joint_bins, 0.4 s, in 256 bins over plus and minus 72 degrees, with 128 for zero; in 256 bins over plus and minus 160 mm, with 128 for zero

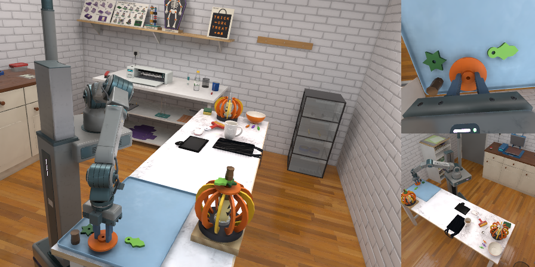R joints 109 66 -26 66 -150 -53 -161, -286 -558 42, -1 -2 -100, 39 -92 1, 31. Torso joints 567. Base. Camera -705 -1216 738, 74 56 -38, 63 -77 11

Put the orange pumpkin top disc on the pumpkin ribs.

111 110 120 159 133 143 147 49 128 128 128 128
